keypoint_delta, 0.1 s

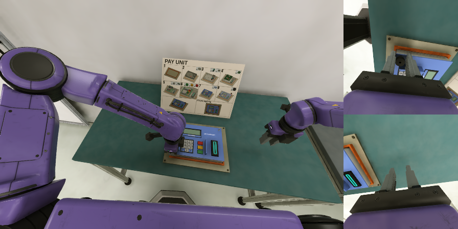R 415 518 236, 0 100 0, 99 0 -15, 30. L 3 569 220, 0 100 0, 17 0 99, 29. Base. Camera 634, 0 81 59, 100 0 0

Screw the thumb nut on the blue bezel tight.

R500500500 L501499493468500494533500506 B500500500
